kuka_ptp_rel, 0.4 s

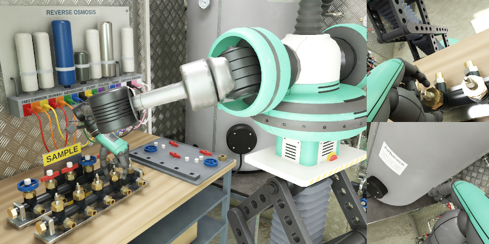R joints 66 118 -15 137 106 -94 58, 265 -355 486, -1 0 -100, 88 -48 -1, 96, tips 15 -12 123, 21 106 124, 4 106 125, -13 107 122, -28 104 102. L joints 63 55 -74 69 104 -101 -133, 411 353 87, 0 0 -100, 83 56 0, 30, tips 16 -16 124, 16 -78 126, 6 -44 76, -10 -40 66, -22 -39 59. Torso joints 335. Base. Camera -505 753 597, 77 -56 -32, -58 -81 1

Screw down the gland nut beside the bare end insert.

R: PTP_REL {A1 -0.05, A2 -0.03, A3 -0.10, A4 -0.03, A5 -0.10, A6 0.06, A7 -0.02}
L: PTP_REL {A1 -9.52, A2 15.61, A3 4.43, A4 14.43, A5 12.58, A6 30.47, A7 36.39}
L: GRIP(30.1)
